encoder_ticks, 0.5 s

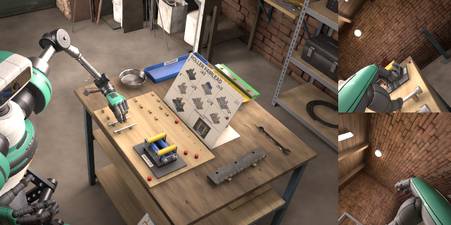R joints 24 36 62 140 80 -83 88, 317 -367 574, 64 76 12, 75 -65 11, 96, tips 15 -12 123, 21 106 124, 4 106 125, -13 107 122, -28 104 102. L joints -2 102 -53 87 33 65 33, 346 463 76, 42 -40 -81, -52 63 -58, 24, tips 15 -28 124, 24 -66 125, 6 -67 125, -10 -40 66, -21 -39 60. Torso joints 300. Base. Camera 645 -966 1417, -4 75 -66, 99 12 8
2323,2452,2756,3636,2962,1101,3052,96,15,-12,123,21,106,124,4,106,125,-13,107,122,-28,104,102,2029,3213,1439,3033,2426,2787,2422,24,15,-28,124,24,-66,125,6,-67,125,-10,-40,66,-21,-39,60,300,0,0,2048

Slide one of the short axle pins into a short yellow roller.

2323,2452,2756,3637,2962,1101,3052,96,15,-12,123,21,106,124,4,106,125,-13,107,122,-28,104,102,2024,3184,1449,3012,2408,2781,2422,22,15,-28,125,24,-65,126,6,-65,125,-10,-40,66,-21,-40,60,300,0,0,2048
